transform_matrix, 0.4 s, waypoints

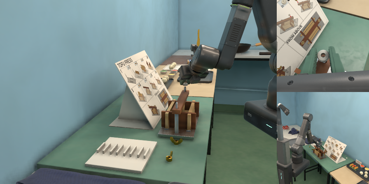R 407 -206 155, 4 -80 -60, -100 -5 0, 23. Base. Camera 826 928 438, -18 -95 -26, -98 19 -3
matrix: 0.027 -0.999 0.042 0.407 -0.596 -0.050 -0.801 -0.206 0.802 -0.003 -0.597 0.155; gripper: 0.023
base: 0.000 0.000 0.000

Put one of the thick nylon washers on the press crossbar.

matrix: 0.028 -0.999 0.042 0.406 -0.596 -0.051 -0.801 -0.206 0.802 -0.003 -0.597 0.148; gripper: 0.000
